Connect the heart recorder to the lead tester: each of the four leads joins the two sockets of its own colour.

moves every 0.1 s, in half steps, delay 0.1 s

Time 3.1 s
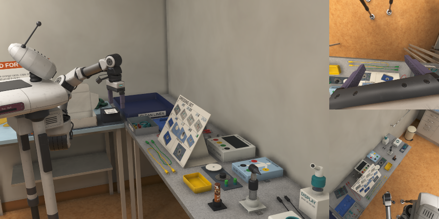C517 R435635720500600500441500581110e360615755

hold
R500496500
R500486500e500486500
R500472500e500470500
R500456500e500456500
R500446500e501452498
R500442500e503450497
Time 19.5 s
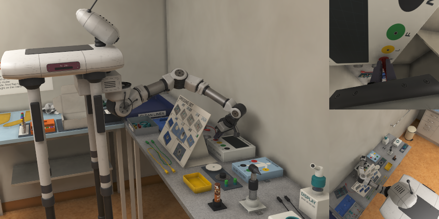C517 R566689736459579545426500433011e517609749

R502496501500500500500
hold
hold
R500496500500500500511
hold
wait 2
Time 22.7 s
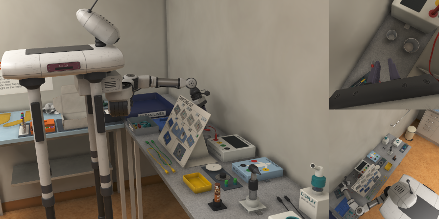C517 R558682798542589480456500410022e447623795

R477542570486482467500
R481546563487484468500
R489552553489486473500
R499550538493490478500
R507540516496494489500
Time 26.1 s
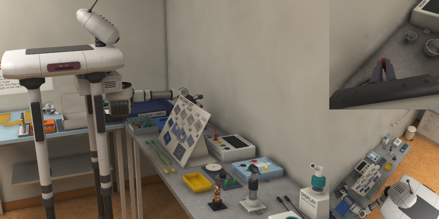C517 R563687809566571476466500406011e438644794

R502396454504520508500
R502394454504520508500
R501394456504520508500
R501394456505520510500
R501396456505520510500
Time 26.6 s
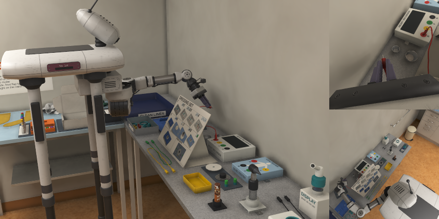C517 R563661798556576468450500413011e442628795

R503396453505520510500
R506398450505522510500
R508402444508524509500
R512410437509526511500
R515420426512526513500
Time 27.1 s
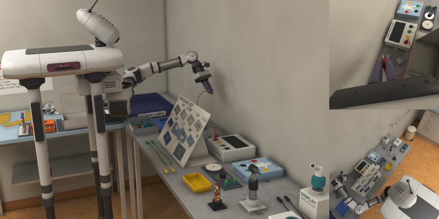C517 R564635785543583463435500424011e452612793

R522432419515528516500
R528450408518530516500e577438458
R533468402518530516500
R537488400521528515500e586472455
R540506400522528514500e591492454
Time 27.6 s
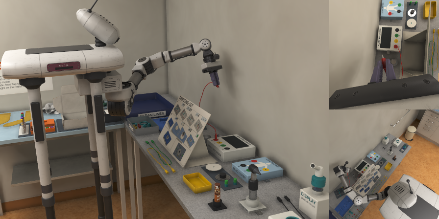C517 R571622763523592468418500443011e469597784

R543520403522526514500e590496450
R542530404524526512500
R543534406525524511500
R542538407526524509500
R541542409526522509500
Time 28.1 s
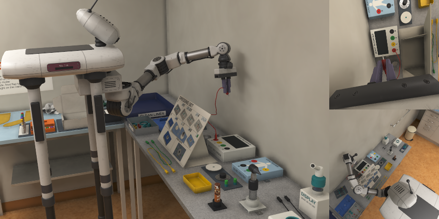C517 R581628739507599484407500462011e491595771

R539546410526522509500
R539548410529522509500
R538552412530522507500
R534556413533522504500
R533560418533520504500
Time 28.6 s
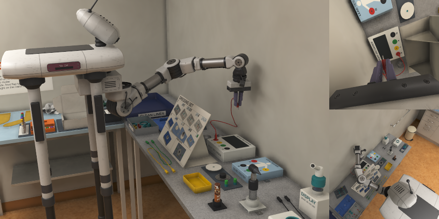C517 R591640716498600509402500481011e510596751

R529562420534520503500
R528566421534518503500
R525570424536516501500e543526397
R522574427537516500500e539530392
R521574429538516498500
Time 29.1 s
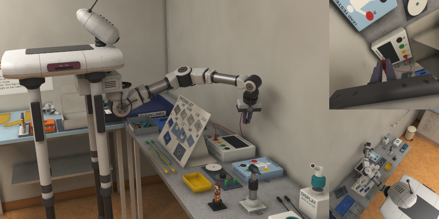C517 R599659695499591541400500497011e525603721

R521574429537516500500
R522572427538516498500
R521572429537514497500
R516576440529512496500
R512574458521510497500
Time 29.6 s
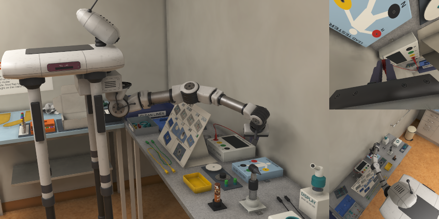C517 R604675679505576565400500508011e529615697

R508560478513506498500
R505540491
R500520500
R500508500
hold
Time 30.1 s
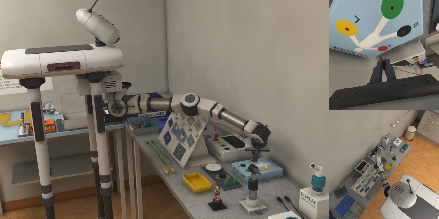C517 R605687675509570570401500512011e529627686

hold
hold
hold
R497504500506500500500
R494508500511500499500
R496514499511500499500
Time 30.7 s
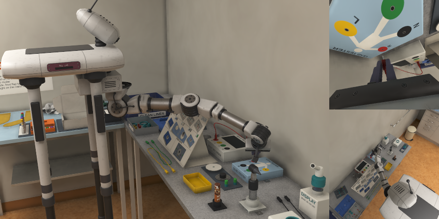C517 R605687674509569572401500512011e529627685

R497514500508500499500
R498516499
R498518499
R500518500
R500516500
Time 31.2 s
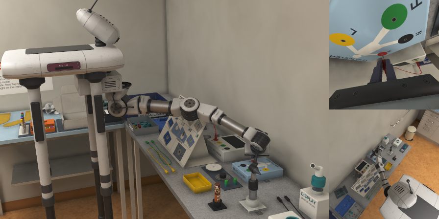C517 R604691674509565575401500512011e528631682

R500516500
R500518500
R500524500497500500500
R500530500496500502500
R498530499493502502500
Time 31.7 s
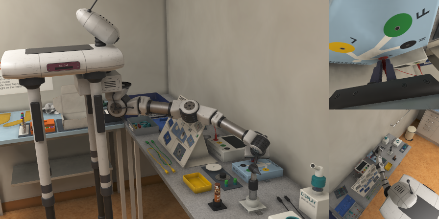C517 R604694674509565575401501511011e528634680

R498534499493502502500
R498528499
R498526499
R498518499
R500510500497500503500
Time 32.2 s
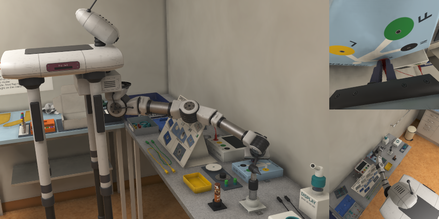C517 R604695674510566575401501512011e528635681

R500502500500500503500
R500496500
R500494500
R500494500500500500500
hold
